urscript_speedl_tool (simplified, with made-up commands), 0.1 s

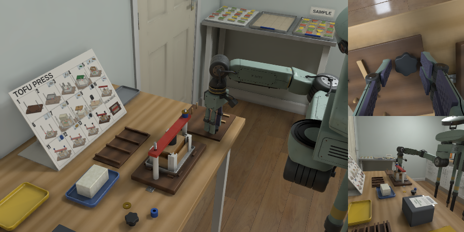R 166 756 1122, 0 100 0, -64 0 -77, 48. Base. Camera 802, 1 54 84, 100 -1 0

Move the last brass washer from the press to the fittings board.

speedl(in_tool([-0.004, 0.009, -0.133, 0.01, -0.01, 0.17]), a=5)
rq_move(153)
set_base([0.000, 0.000, 0.00])
